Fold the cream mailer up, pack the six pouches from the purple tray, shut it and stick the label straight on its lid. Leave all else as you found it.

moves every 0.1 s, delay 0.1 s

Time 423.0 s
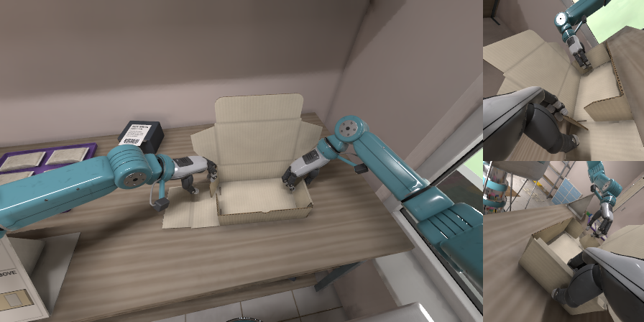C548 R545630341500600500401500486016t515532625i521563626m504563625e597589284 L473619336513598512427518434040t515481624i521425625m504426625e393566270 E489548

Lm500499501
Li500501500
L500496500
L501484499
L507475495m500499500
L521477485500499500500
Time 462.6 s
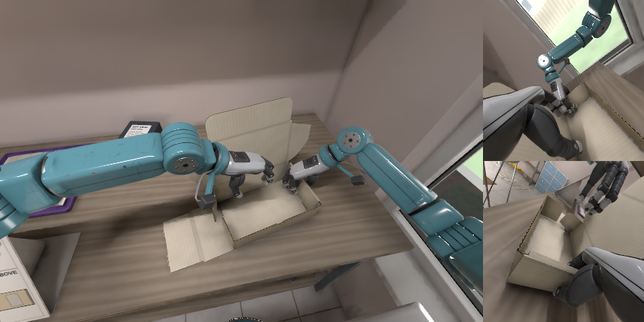C548 R545633340500600500400500507006t514535624i521551624m504560625e599591278 L508604322515599507411516458060t515491624i521416625m504415625e411559285 E489548

hold
Rt506529487i498481490m500491496 L495517498503496506500
Rt505523491i499485493m500493497 L490535496506492511500
Rt504519493i499487494m500495498 L489542497508491512500
Rt504516494i499489495m500496498 L490541501509493510500
Rt504514496i501490496m500497499 L492538506508496507500
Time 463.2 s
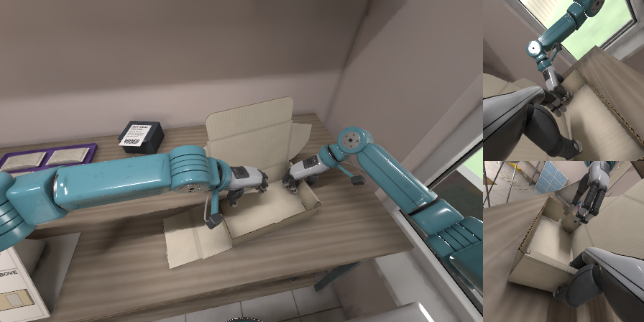C548 R545633340500600500400500507006t514535624i519552625m504560625e599591278 L504616322501599515413509451060t515491624i521416625m504415625e412565284 E489548

Rt503512496i499491496 L493535510507499505500
R500500500500499500500t503511497m501498499 L493530513506500504500e504513496
R500500500500497500500 L494525514505500502500e504509497
R500500500500497500500t502510497i499492497m500498499 L494516514503500501500e502504499
R500500500500497500500 L494507514502501501500
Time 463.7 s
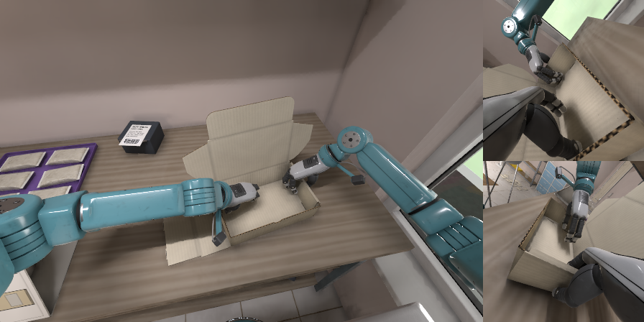C548 R545633340500600500400500505007t515534624i522552625m504560625e599591279 L500633328492596527414507449060t515491624i521416625m504415625e415573281 E489548

R499500500500497500500m500499500 L495502515501504500500
R499500500500497500500 L496502516500506500500
R499500500500497500500 L496503516500508500500
R500500500500497500500t502509498 L497503515500509500500t500499500
R500500500500497500500 L498502516500509499500
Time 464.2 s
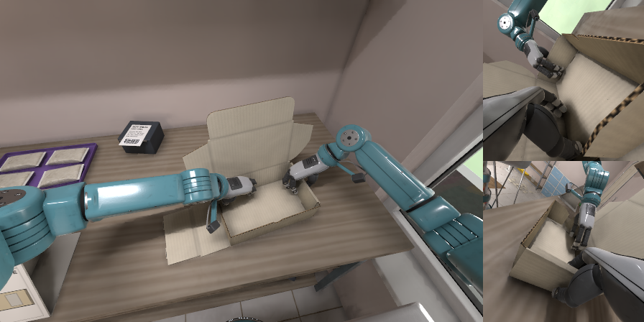C548 R545633340500600500400500499007t516534624i522552625m504560625e598591280 L498635335493595529410507456061t515492624i521416625m504416625e416569283 E489548

R500500500500497500500m500499499 L498503517500509499500
R500500500500496500500t500509497m500499499 L498503517500510499500
L499502516500509499500t501498501
R500499501500498500500 L499502511500505499500m499499500e508490506
L499502505e503496502
